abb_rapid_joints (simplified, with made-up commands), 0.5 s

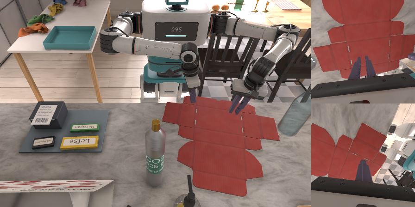R joints 102 10 -94 91 -73 76 -15, 407 70 108, -5 21 -98, -100 -9 3, 0. L joints 101 51 -99 95 -74 90 -148, 457 253 88, -11 -10 -99, -19 -97 12, 17. Torso joints 383. Base. Camera 1107 -127 776, -71 3 -70, 2 100 2
T_ROB_R: MoveAbsJ [102.0,10.1,-94.3,91.4,-73.4,76.3,-14.9], v10, fine, tool0;
T_ROB_R: g_MoveTo 0.0;
T_ROB_L: MoveAbsJ [101.3,51.2,-98.9,95.5,-74.4,90.2,-147.7], v10, fine, tool0;
T_ROB_L: g_MoveTo 17.3;
Set_torso [382.6];
Set_base [0.0,0.0,0.0];

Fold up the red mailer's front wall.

T_ROB_R: MoveAbsJ [94.1,2.4,-101.2,84.5,-81.6,65.2,2.7], v300, fine, tool0;
T_ROB_L: MoveAbsJ [93.4,48.8,-100.3,92.7,-78.1,83.2,-151.0], v150, fine, tool0;
T_ROB_L: g_MoveTo 0.0;
